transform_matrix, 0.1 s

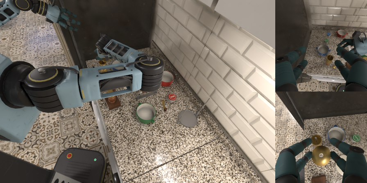R 545 -218 250, 59 26 -76, 41 -91 0, 39, tips 19 -28 131, 19 28 131, -19 29 131, -19 -28 131. L 585 -63 412, 46 -67 -58, -82 -57 0, 67, tips 19 42 131, 19 -42 131, -19 -42 131, -19 42 131. Base. Camera -126 -471 813, 61 4 -79, 13 -99 5
right matrix: 0.698 0.406 0.590 0.545 0.310 -0.914 0.261 -0.218 0.645 0.000 -0.764 0.250; gripper: 0.039; thumb: 0.019 -0.028 0.131; index: 0.019 0.028 0.131; middle: -0.019 0.029 0.131; ring: -0.019 -0.028 0.131
left matrix: 0.334 -0.822 0.461 0.585 -0.480 -0.569 -0.668 -0.063 0.812 0.002 -0.584 0.412; gripper: 0.067; thumb: 0.019 0.042 0.131; index: 0.019 -0.042 0.131; middle: -0.019 -0.042 0.131; ring: -0.019 0.042 0.131
base: 0.000 0.000 0.000

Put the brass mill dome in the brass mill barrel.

right matrix: 0.701 0.406 0.587 0.545 0.310 -0.914 0.262 -0.218 0.643 -0.002 -0.766 0.251; thumb: 0.019 -0.027 0.131; index: 0.019 0.028 0.132; middle: -0.019 0.010 0.126; ring: -0.019 -0.009 0.125
left matrix: 0.334 -0.822 0.461 0.585 -0.480 -0.569 -0.668 -0.063 0.811 0.002 -0.584 0.412; gripper: 0.068
